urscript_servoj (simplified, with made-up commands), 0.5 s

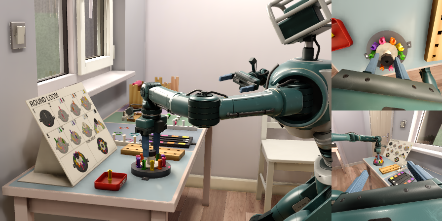R joints -20 42 46 136 -57 64 -57, 327 -253 989, 51 86 -7, 83 -47 28, 110. L joints 86 45 -86 90 -93 91 24, 509 234 810, 0 0 -100, -37 -93 0, 42. Torso joints 253. Base. Camera 20 1576 1259, 30 -93 -21, -95 -32 2
right: servoj([-0.3541, 0.7306, 0.8040, 2.3740, -0.9889, 1.1242, -1.0010])
right: rq_move(0)
left: servoj([1.5033, 0.7784, -1.5037, 1.5726, -1.6212, 1.5942, 0.4158])
left: rq_move(158)
set_torso([0.253])
set_base([0.000, 0.000, 0.0000])

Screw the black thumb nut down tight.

left: servoj([1.5032, 0.7762, -1.5032, 1.5701, -1.6201, 1.5954, 0.4234])
left: rq_move(202)
